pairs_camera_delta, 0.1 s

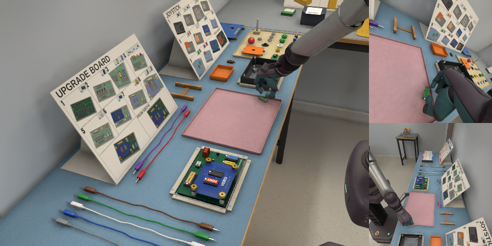R 292 -98 1297, 3 82 57, -47 -49 73, 11, tips 18 29 107, 17 65 108, 6 44 74, -10 40 66, -22 39 59. Base. Camera 693, -3 -82 -57

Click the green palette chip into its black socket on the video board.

position x=-1 y=+2 z=+2 rotation rx=+0.5 ry=+0.0 rz=-0.1 grip=-7 thumb thumb_x=+0 thumb_y=+5 thumb_z=+0 index index_x=+1 index_y=-5 index_z=+0 middle middle_x=+0 middle_y=+0 middle_z=-1 ring ring_x=+0 ring_y=+0 ring_z=+1 little little_x=+1 little_y=+0 little_z=-1 | base forward=+0 left=+0 turn_left=+0.0
